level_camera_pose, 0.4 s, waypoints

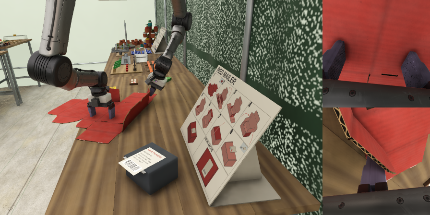R -70 433 1236, -41 90 13, -86 -43 29, 0. L -299 462 1039, 0 100 0, 95 0 -32, 94. Base. Camera 1277, -2 39 92, 100 4 0
R482608559459590513414457529000 L425616510500600500595500468094 B500500500

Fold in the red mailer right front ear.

R472607550480598507407479531000 L426618508500600500595500468094
